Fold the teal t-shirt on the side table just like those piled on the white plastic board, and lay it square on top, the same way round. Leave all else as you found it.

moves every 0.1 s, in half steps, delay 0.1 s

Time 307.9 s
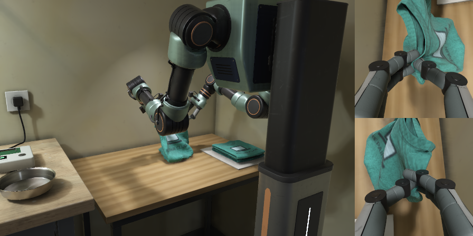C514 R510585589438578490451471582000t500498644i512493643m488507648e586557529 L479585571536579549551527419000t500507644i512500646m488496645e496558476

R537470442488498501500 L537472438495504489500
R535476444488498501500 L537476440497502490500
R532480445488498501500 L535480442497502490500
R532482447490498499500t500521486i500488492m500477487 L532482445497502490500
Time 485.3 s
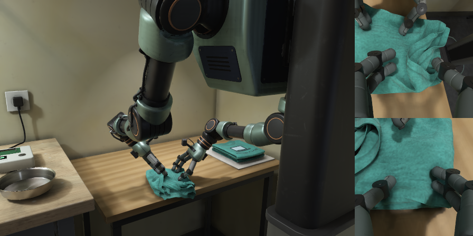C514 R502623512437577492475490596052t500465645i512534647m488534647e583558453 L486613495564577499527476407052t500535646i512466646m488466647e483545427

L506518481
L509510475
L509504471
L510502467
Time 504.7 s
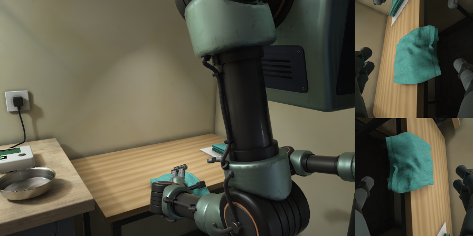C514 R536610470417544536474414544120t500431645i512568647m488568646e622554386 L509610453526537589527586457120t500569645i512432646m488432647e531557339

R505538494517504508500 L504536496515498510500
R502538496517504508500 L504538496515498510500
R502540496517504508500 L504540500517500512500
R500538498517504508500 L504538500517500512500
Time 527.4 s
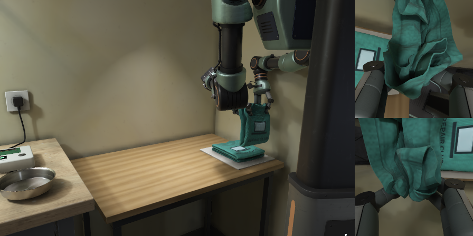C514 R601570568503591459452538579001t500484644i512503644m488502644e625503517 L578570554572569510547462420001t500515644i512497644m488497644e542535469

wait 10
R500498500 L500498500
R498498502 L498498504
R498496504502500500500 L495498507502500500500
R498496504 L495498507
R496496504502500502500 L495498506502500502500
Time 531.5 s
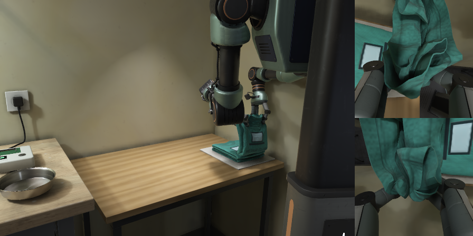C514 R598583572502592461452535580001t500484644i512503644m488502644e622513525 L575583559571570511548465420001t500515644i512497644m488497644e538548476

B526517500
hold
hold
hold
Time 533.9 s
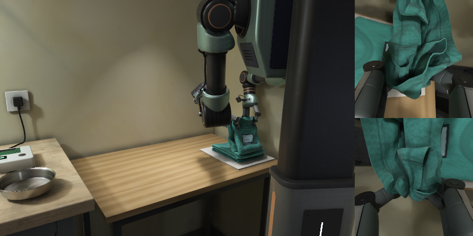C514 R591590581502592460452536580001t500484644i512503644m488502644e617521531 L569591568571570511548464420001t500515644i512497644m488497644e533556482

hold
hold
hold
R502498496
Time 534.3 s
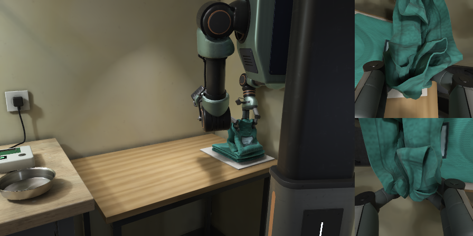C514 R591592581502592460452536580001t500484644i512503644m488502644e617522531 L569592568571570511548464420001t500515644i512497644m488497644e533556482

hold
hold
hold
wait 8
B504503501
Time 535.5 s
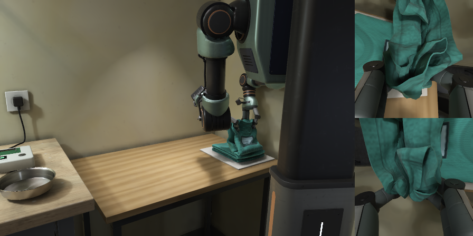C514 R591592581502592460452536580001t500484644i512503644m488502644e617522531 L568592568571570511548464420001t500515644i512497644m488497644e533556482

B513508502
B521514502
L496502504 B522514502
hold
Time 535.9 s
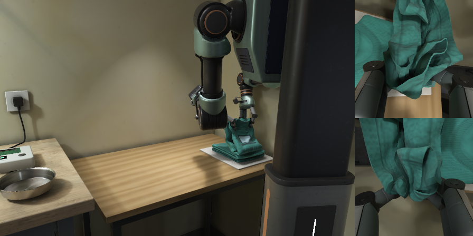C514 R586592587502592460451536580001t500484644i512503644m488502644e612521538 L563592574571570511548464420001t500515644i512497644m488497644e528556488

hold
hold
hold
hold
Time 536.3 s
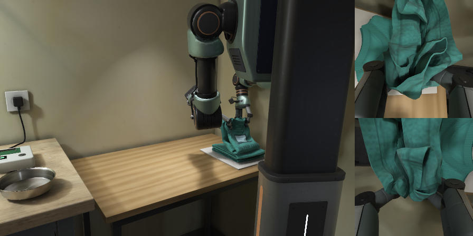C514 R585592588502592460451536580001t500484644i512503644m488502644e611523538 L562592574571570512548464420001t500515644i512497644m488497644e527557488

hold
hold
hold
hold
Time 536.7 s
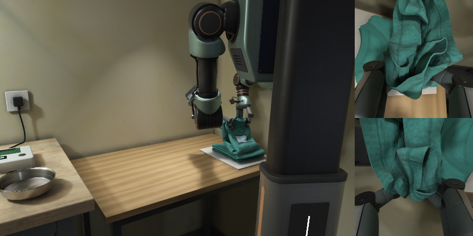C514 R585592589502592460451536580001t500484644i512503644m488502644e611522538 L562592575571569511548464420001t500515644i512497644m488497644e527556489

hold
hold
hold
hold
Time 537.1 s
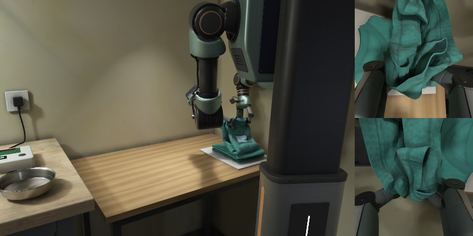C514 R585592588502592460451536580001t500484644i512503644m488502644e611522538 L563592574571570512548464420001t500515644i512497644m488497644e527556488

hold
hold
hold
R502504496e502502504 L500504498e500506504
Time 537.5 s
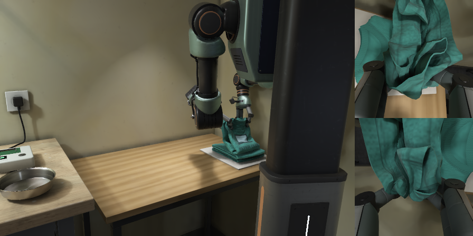C514 R585592588502592460451536580001t500484644i512503644m488502644e611522538 L562592575571570511548464420001t500515644i512497644m488497644e527556488

R502518496e502516504 L500520498e500520504
R502534496e502530504 L500536498e498534504
R500542496e501536506 L500544498e498542504
R500538498e500538504 L500538498e500542504
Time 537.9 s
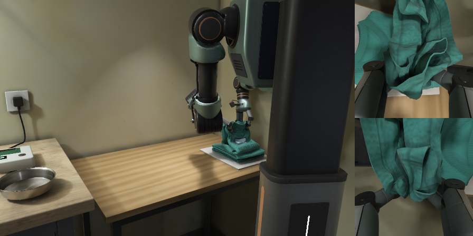C514 R585597588502592460451536580001t500484644i512503644m488502644e611526538 L562597575571570511548464420001t500515644i512497644m488497644e527560488

R500524496e500528504 L500524498e500532504
hold
hold
hold
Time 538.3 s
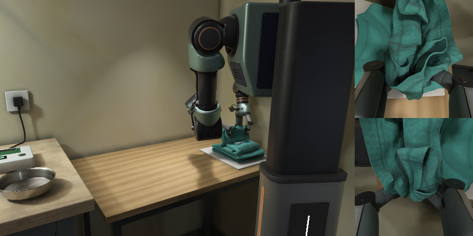C514 R585602588502592460451536580001t500484644i512503644m488502644e611532538 L562602575571570511548464420001t500515644i512497644m488497644e527567488

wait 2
R502498498
hold
B502502500
B508506499
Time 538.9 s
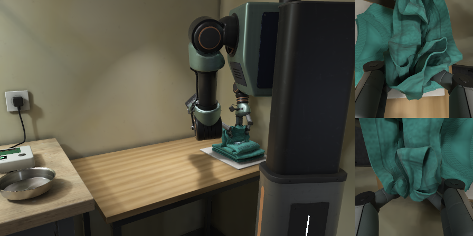C514 R585602588502592460451536580001t500484644i512503644m488502644e611532538 L562602575571570511548464420001t500515644i512497644m488497644e527566488

B513510498
B512509498
hold
hold
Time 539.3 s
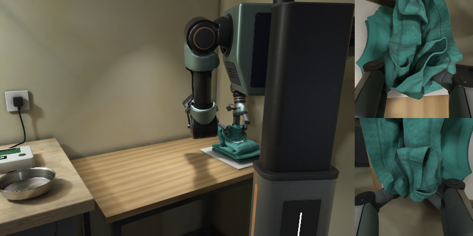C514 R581602593502591460452536580001t500484644i512503644m488502644e608532542 L558603580571569511548463420001t500515644i512497644m488497644e524566493

hold
hold
hold
hold
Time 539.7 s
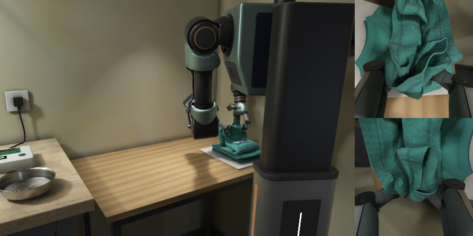C514 R582602591502592460452536580001t500484644i512503644m488502644e608532541 L560602578571570511548464420001t500515644i512497644m488497644e524567492

hold
hold
hold
hold
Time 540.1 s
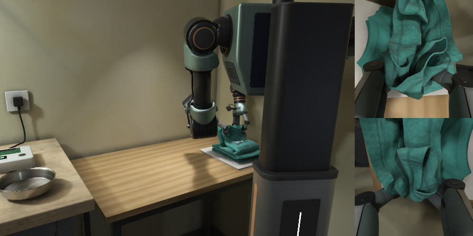C514 R582602592502592460452536580001t500484644i512503644m488502644e608532542 L559602579571570511548464420001t500515644i512497644m488497644e524567492

hold
hold
hold
B505502500
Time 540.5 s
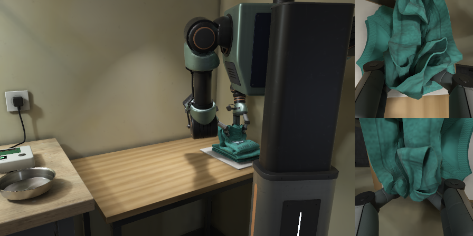C514 R582602592502592460452536580001t500484644i512503644m488502644e608532542 L559602579571570511548464420001t500515644i512497644m488497644e524566493

B511504499
B512505499
hold
hold
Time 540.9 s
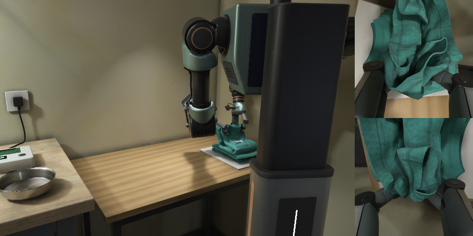C514 R580602596502592460452536580001t500484644i512503644m488502644e606532545 L557602583571570511548464420001t500515644i512497644m488497644e522566496

hold
hold
hold
hold
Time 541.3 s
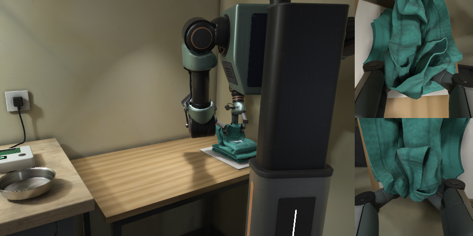C514 R581602594502592460452536580001t500484644i512503644m488502644e606532545 L558602581571570511548464420001t500515644i512497644m488497644e522567496

hold
hold
hold
hold
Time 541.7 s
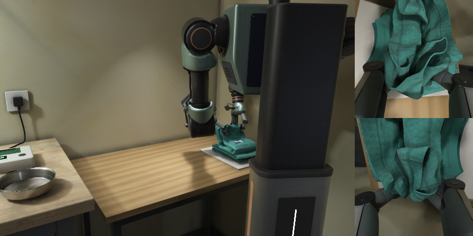C514 R581602595502592460452536580001t500484644i512503644m488502644e606532545 L558602582571570511548464420001t500515644i512497644m488497644e522566496

hold
hold
hold
hold
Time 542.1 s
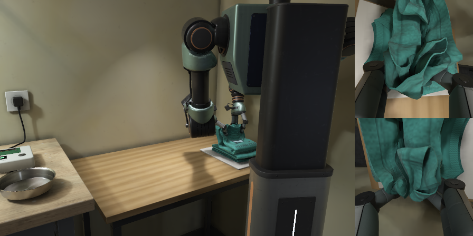C514 R580602595502592460452536580001t500484644i512503644m488502644e606532545 L558602582571570511548464420001t500515644i512497644m488497644e522566496

R502502496e502500504 L500502498
R502514496e502512504 L500514498e500516504
R502524496e502522504 L500526498e500526504
R500524496e502524504 L500526498e500528504
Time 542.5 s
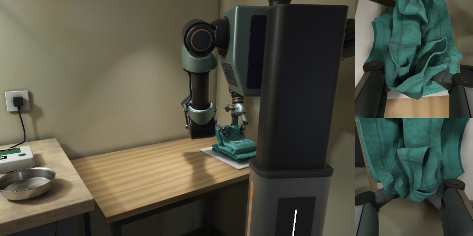C514 R581604595502592460452536580001t500484644i512503644m488502644e606533545 L558604582571570511548464420001t500515644i512497644m488497644e522568496

R500512498e500512504
Re502500504 L500502498
hold
hold
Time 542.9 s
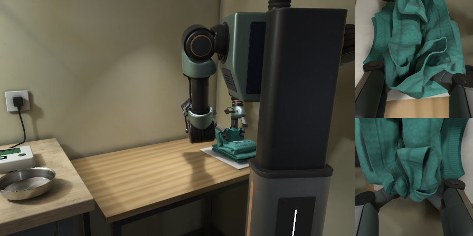C514 R580607595502592460452536580001t500484644i512503644m488502644e606537545 L558607582571570511548464420001t500515644i512497644m488497644e522572496

hold
R502498496
hold
hold
hold
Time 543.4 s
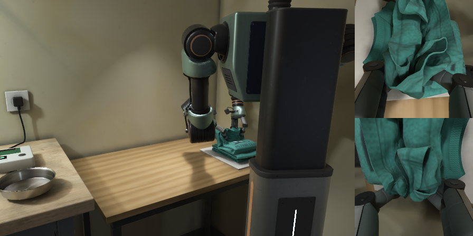C514 R581607595502592460452536580001t500484644i512503644m488502644e606537545 L558607582571570511548464420001t500515644i512497644m488497644e522572496

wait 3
R503498494 L502498496
R505498493498500500500 L505498494498500500500
R505498489498500498500 L505498491
R507498489496500498500 L505498491498500498500
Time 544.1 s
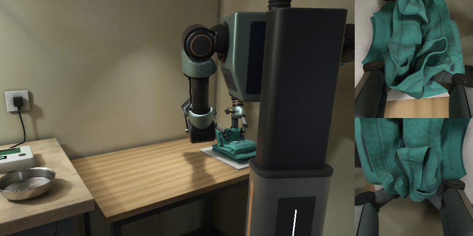C514 R581607595502591459452537580001t500484644i512503644m488502644e606538544 L558607581571570511548463420001t500515644i512497644m488497644e523572496

R506498487 L507498489496500498500
R507496489496500498500 L507498489496500498500
R508498487 L507498489
R507498489498500498500 L505498491498500498500
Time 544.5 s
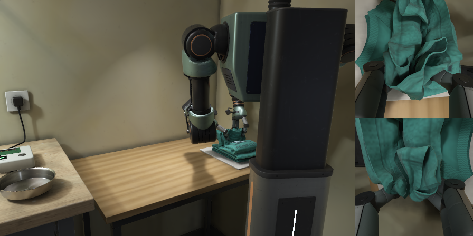C514 R582607593504590457452539579001t500484644i512503644m488502644e606539544 L560607579572569509547461421001t500515644i512497644m488497644e523572494

R507500489498500498500 L505498491
R505498491 L505498493498500500500
R503498492498500500500 L503498494498502500500
hold
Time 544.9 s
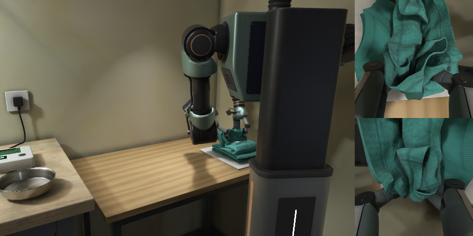C514 R583607591504590456453541578001t500484644i512503644m488502644e607540542 L560607578573568508547460421001t500515644i512497644m488497644e524572494

R502496498
hold
hold
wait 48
R500496500t500523488i500485492m500486492 L498498502t500477488i500515492m500516492
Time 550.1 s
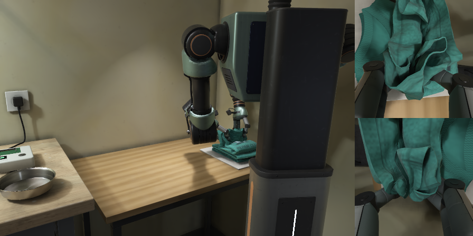C514 R583607591504590456453541578001t500484644i512503644m488502644e607540543 L560607578573568508546459421001t500515644i512497644m488497644e524572494

R498494502t500509495i500501499m500502499 L493498505t500492496i500499499m500500499
R497494508502500500500t500485501i500526503m500526503 L491498509502498500500t500515501i500475503m500475503
R495496509504500502500t500471502i500538503m500533504 L493498509504498502500t500529502i500463503m500462503
R495496509506500503500t500468502i500536502m500537502 L493496509504500502500t500532502i500465502m500464502
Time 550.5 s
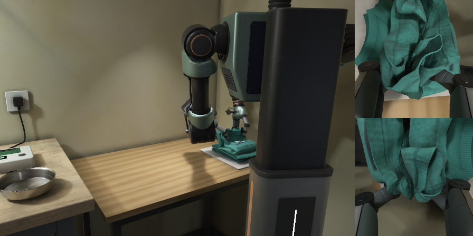C514 R582606593504590457453540579032t500473645i512523647m488521647e607537545 L559607580572568509547460421032t500527645i512478647m488478647e523572495

R493496507t500481501i500522500m500523500 L495496509504502502500t500519500i500477499m500477499
R493496507504500502500t500494500i500509499 L493498509504500502500t500507500i500490499m500490499
R495496507506500503500 L495498507506500503500t500501500m500497499
R497498506506500505500 L495496507506500503500
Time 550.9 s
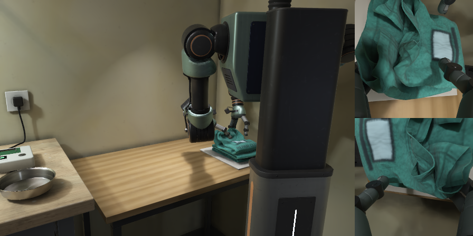C514 R581606595503591459452537579072t500455646i512544647m488543647e606535546 L557607582571569510548463420072t500546645i512457647m488456647e522571496

R498496504506500503500 L497496506506500503500
R498496504506500503500 L497496506506500503500
R496498502506500503500 L497498506506500503500
R496498504506500505500 L495498506506500505500
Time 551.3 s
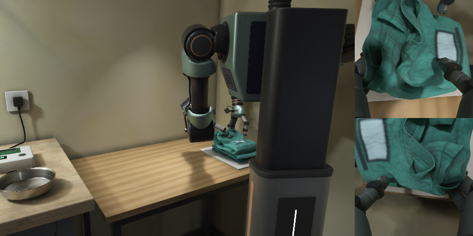C514 R580606597500593463451532581072t500455646i512544646m488544647e606537545 L556606584570570513548468419072t500546645i512456647m488456647e522571497

R498498504506500505500 L495498506506500505500
R498496504506500505500 L497498506506500505500
R498498504508500503500 L497498506508500503500
R498496504508500503500 L497496506508500503500
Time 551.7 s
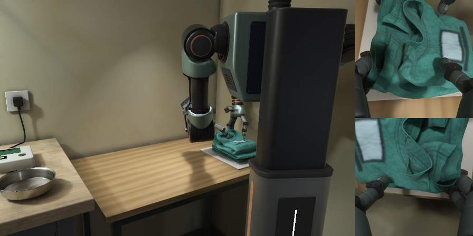C514 R579606599498594467450528582072t500455646i512544646m488544647e606539543 L556606586568572516549472417072t500546645i512456647m488456647e522571497

R496496504507500505500 L495498506508500503500
R496496504506500505500 L495496506506500505500
R497498506506500505500 L495498506506500505500
R497496506506500503500 L497496506506500505500
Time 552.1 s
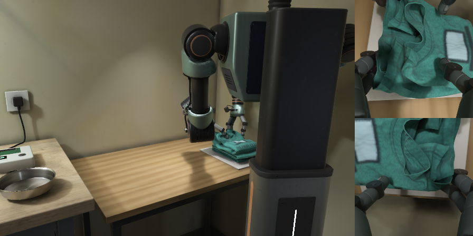C514 R578606600495596471449522583072t500455646i512544646m488544647e606541542 L554606587566573519550477416072t500546645i512456647m488456647e522571497

R497496506506500503500 L497498506508500503500
R496496504506500503500 L497496506506500503500
R498498502506500503500 L496498504504500502500
R500498500504500502500
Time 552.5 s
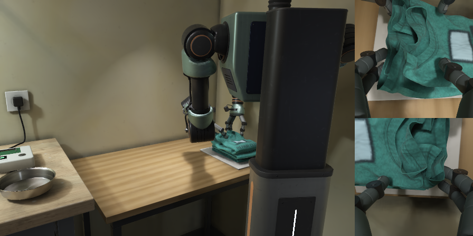C514 R577606602493597475449518584072t500455646i512544646m488544647e606542541 L554606589564573522550482415072t500546645i512456647m488456647e522571497

hold
hold
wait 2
L500498498502500500500
hold
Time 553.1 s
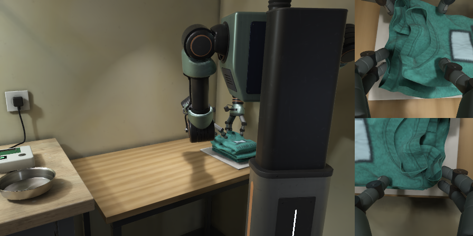C514 R577606602492597476449517584072t500455646i512544646m488544647e606543540 L553606589564573522550482415072t500546645i512456647m488456647e522571497

hold
R498498498 L500496500
R498496502502500502500 L500496502502500502500
R496494504504500502500 L497496506504500502500
R495494506506500503500 L497496508504500502500
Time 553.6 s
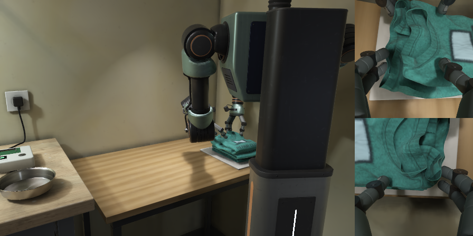C514 R576605602492597476449517584072t500455646i512544646m488544647e606543541 L553606589564574523550483415072t500546645i512456647m488456646e522571497

R493494505506500503500 L495494507504500502500
R493494507506500503500 L495494507506500503500
R493494507506500505500 L495494507506500503500
R493494507507500505500 L495496509506498503500
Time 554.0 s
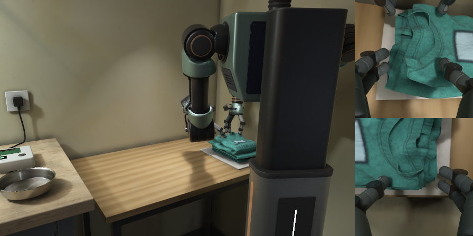C514 R575605604490597480449512585072t500455646i512544646m488544647e606543540 L552605591562574526550487415072t500546645i512456647m488456646e522571497

R493494507508500503500 L495494509506498505500
R493494507506500503500 L497496508506500505500
R493494505504500502500 L497494506
R496496504504500502500 L497496506504500502500
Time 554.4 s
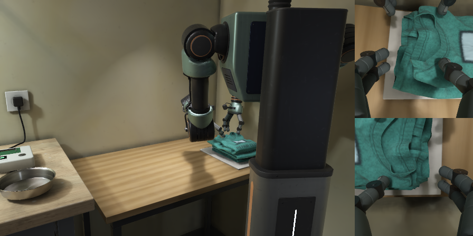C514 R573604607487598484448507585072t500455646i512544646m488544647e605543540 L551605594560575528551492414072t500546645i512456647m488456646e522571498

R498496502504500502500
L500498500502500500500
hold
hold
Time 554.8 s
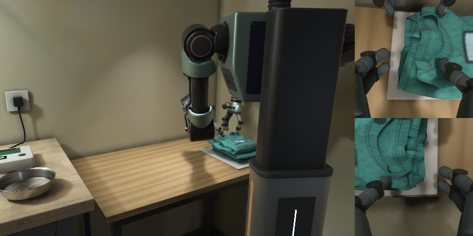C514 R573603607486598486448505585072t500455646i512544646m488544647e605543539 L551604594560575530551493414072t500546645i512456647m488456647e522571498

R500498498
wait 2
R502502496498500500500 L500502498498500500500
R503506494 L500504498498500498500
R505508494496500498500 L498508498496500498500
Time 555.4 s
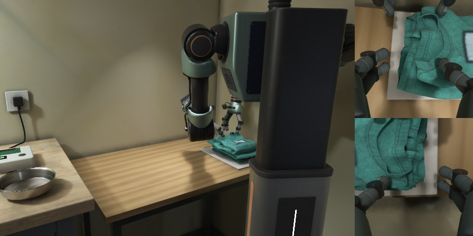C514 R573604607486598485448506585072t500455646i512544646m488544647e606543540 L551605594560575529551492414072t500546645i512456647m488456646e522571498

R505508493496500498500 L498510498496498498500
R505510493496500498500 L498510496496498498500
R505512493496500498500 L498512496496500498500
R505510493494500495500 L498512496496500498500
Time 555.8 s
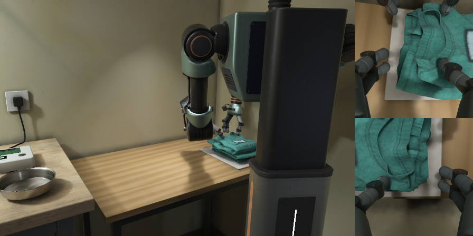C514 R573607606488598482449509585072t500455646i512544646m488544647e606542541 L550607594561574527552489415072t500546645i512456647m488456646e520571499

R505510494 L498510496496500498500
R505510494496498498500 L500510496496498496500
R505510493496498498500 L500510496496498496500
R503508492496500498500 L500508496496500498500
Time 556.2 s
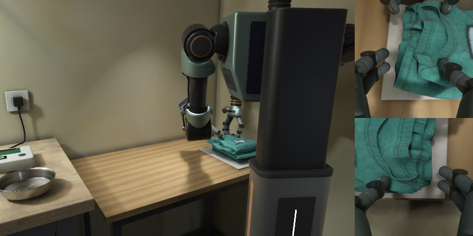C514 R574609605491597479448513584072t500455646i512544646m488544647e606539544 L550610594563573526552485416072t500546645i512456647m488456646e519571499

R503506494 L500506496
R505502494498500500500 L503502494498500500500
R505500493 L505500493
R505498491 L505498491t500499500
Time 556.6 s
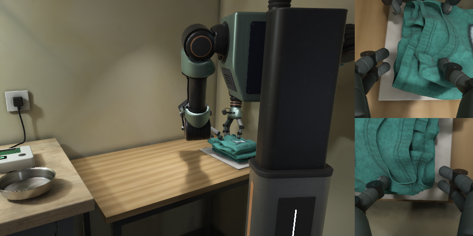C514 R575611605492597477448515584072t500455646i512544646m488544647e607538544 L550611593564573524552483416072t500546645i512456647m488456646e519571499

R505498489 L505498491
R505496489 L505498491
R505496491 L507498491
R507498491 L507498491
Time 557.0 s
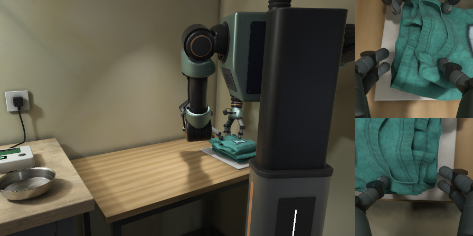C514 R576611604491597477448515584072t500455646i512544646m488544647e607540542 L551611592563573524552483416071t500545645i512456647m488456647e520571498

R507498491 L507498491
L505498493
R503498492 L505498494
L502498496
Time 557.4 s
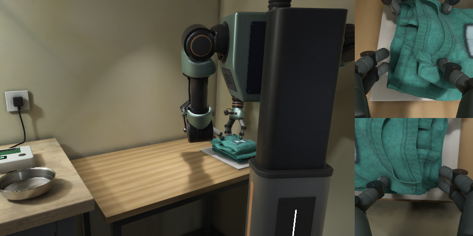C514 R577611602491597477448515584072t500455646i512544646m488544647e607543540 L552611590563573524552483416071t500545645i512456647m488456646e521572496

R502498496
Lt500501500
hold
hold
hold
hold
hold
hold
hold
Lt500501500
hold
hold
hold
hold
hold
hold
Lt500501500
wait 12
R500498500t500504500i500496500m500496500 L500498500t500496500i500504500m500504500
